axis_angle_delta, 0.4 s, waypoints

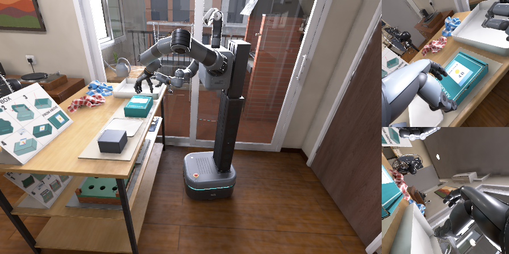R 477 -204 166, 62 -59 -52, 66 3 75, 69, tips 17 4 123, 27 89 125, 6 90 125, -16 90 121. L 519 18 179, -11 2 -99, -90 43 10, 70, tips 17 -3 124, 28 -90 125, 6 -90 125, -16 -90 121. Base. Camera 421 1329 679, -15 -84 -52, -99 15 4

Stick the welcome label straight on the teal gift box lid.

right position: 0.5 -1.3 0.9; rotation: -0.90 0.43 -0.09 0.4; gripper: 7.0; thumb: 0.0 0.0 0.0; index: 0.0 0.0 0.0; middle: 0.0 0.0 0.0; ring: 0.0 0.0 0.0
left position: 0.0 1.8 1.4; rotation: 0.68 0.73 -0.03 0.2; gripper: 7.0; thumb: 0.0 0.0 0.0; index: 0.0 0.0 0.0; middle: 0.0 0.0 0.0; ring: 0.0 0.0 0.0
base: 0.0 0.0 0.0
